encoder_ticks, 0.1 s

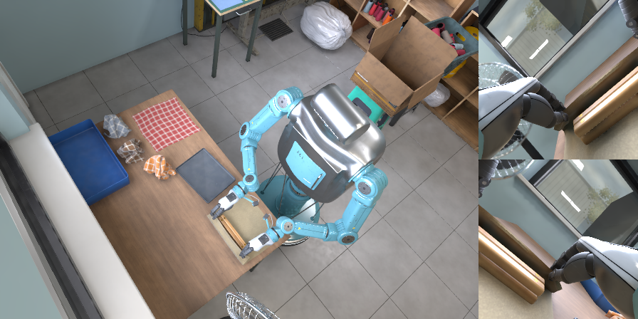R joints 26 18 -51 103 -44 -58 71, 562 -86 48, 64 -1 -77, 77 -1 64, 0, tips 16 40 126, 21 53 126, 4 47 125. L joints 19 20 -40 106 -40 -48 63, 566 125 48, 64 -1 -77, -77 1 -64, 0, tips 16 -39 125, 21 -51 126, 8 -47 125. Torso joints 255. Base. Camera 948 261 1505, -39 -31 -87, -78 61 13
2344,2256,1467,3220,1548,1389,2851,0,16,40,126,21,53,126,4,47,125,2266,2272,1598,3252,1591,1507,2763,0,16,-39,125,21,-51,126,8,-47,125,255,0,0,2048

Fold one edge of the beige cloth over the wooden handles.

2342,2257,1467,3222,1547,1388,2851,0,19,72,112,19,32,116,5,40,120,2263,2273,1598,3259,1591,1504,2761,1,18,-66,112,19,-30,116,5,-38,121,255,0,0,2048
